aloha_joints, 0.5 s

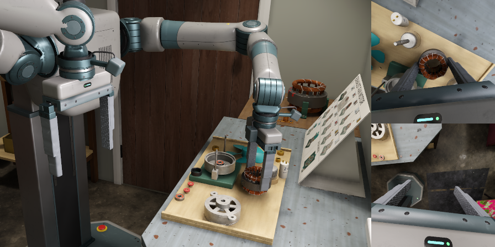R joints -24 123 31 122 -63 77 -135, 458 -376 263, 0 0 -100, 0 -100 0, 128. L joints 95 20 -106 85 -83 76 -70, 662 81 61, -1 0 -100, 73 -68 -1, 85. Torso joints 647. Base. Camera 994 -867 635, -48 79 -39, 84 53 4
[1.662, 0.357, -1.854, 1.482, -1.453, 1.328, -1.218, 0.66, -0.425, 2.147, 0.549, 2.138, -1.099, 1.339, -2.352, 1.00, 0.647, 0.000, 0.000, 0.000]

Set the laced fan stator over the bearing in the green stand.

[1.831, 0.474, -1.796, 1.784, -1.367, 1.419, -0.993, 0.58, -0.424, 2.146, 0.548, 2.139, -1.100, 1.339, -2.352, 1.00, 0.647, 0.000, 0.000, 0.000]
